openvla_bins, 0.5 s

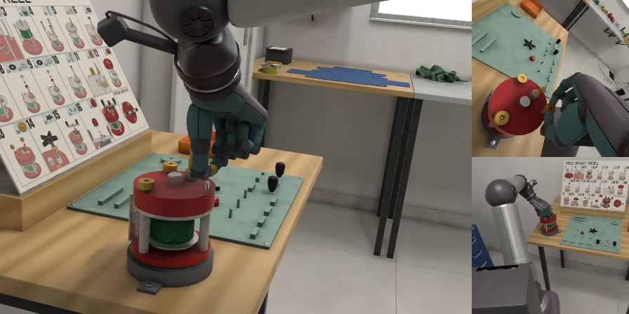R -29 25 651, -8 95 29, 36 -24 90, 5, tips 17 32 106, 18 60 108, 6 45 63, -10 42 56, -22 42 51. Base. Camera 339, 8 -95 -29

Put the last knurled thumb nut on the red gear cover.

127 134 131 128 128 128 0 128 128 128 128 128 128 128 128 128 128 128 128 128 128 128 128 128 128
